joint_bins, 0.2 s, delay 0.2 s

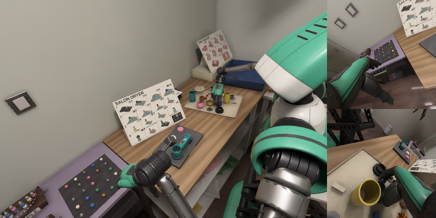R joints 87 77 -94 73 130 -79 -107, 446 -445 31, 0 0 -100, -5 100 0, 41, tips 15 18 124, 24 73 125, 6 74 125, -10 40 62, -21 40 56. L joints 21 62 30 118 67 -101 12, 445 429 278, 0 0 -100, -100 0 0, 96, tips 15 12 123, 21 -106 124, 4 -106 125, -13 -107 122, -28 -104 102. Torso joints 185. Base. Camera 164 602 799, 49 -64 -59, -84 -52 -15

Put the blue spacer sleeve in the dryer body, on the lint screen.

131 132 131 133 126 125 135 69 128 128 128 128 128 128 128 128 128 128 128 127 128 128 127 128 128 128 128 128 128 128 255 128 128 128 128 128 128 128 128 128 128 128 128 128 128 128 128 128 128 128
